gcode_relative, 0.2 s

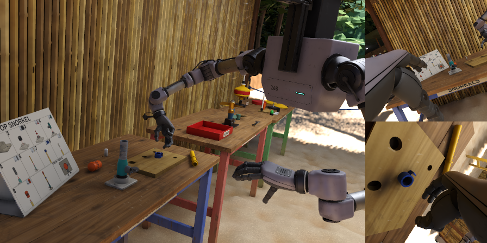R 289 -529 108, 53 67 -52, -79 19 -58, 40, tips 15 19 125, 23 74 125, 5 74 125, -11 40 66, -27 37 60. L 390 182 202, 17 -64 -75, -52 59 -62, 96, tips 15 12 123, 26 -105 124, 5 -106 125, -16 -106 122, -40 -102 103. Base. Camera 1113 832 587, -55 -80 -22, -83 54 11

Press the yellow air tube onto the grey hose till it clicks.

T1 G91 G1 X-31.6 Y4.5 Z-5.8 A2.7 B6.9 C-2.6 S40.3
